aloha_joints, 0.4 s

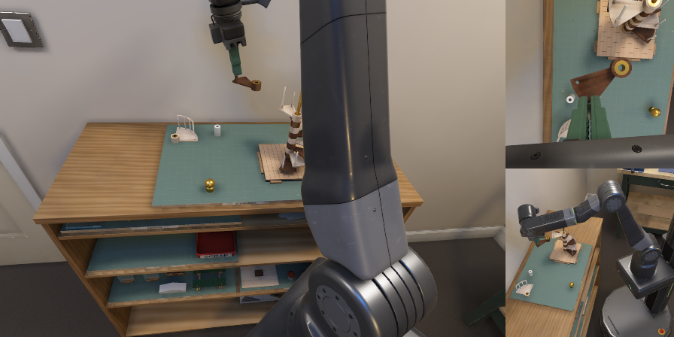R joints 15 37 62 -11 85 -72, 574 -245 1115, -10 -17 -98, -86 52 0, 3. Torso joints 474. Base. Camera 75 242 1409, 48 -57 -67, -72 -69 7
[0.255, 0.650, 1.075, -0.195, 1.476, -1.259, 0.02, 0.474, 0.000, 0.000, 0.000]

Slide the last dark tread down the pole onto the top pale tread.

[0.397, 0.522, 1.128, -0.210, 1.516, -1.470, 0.00, 0.474, 0.000, 0.000, 0.000]
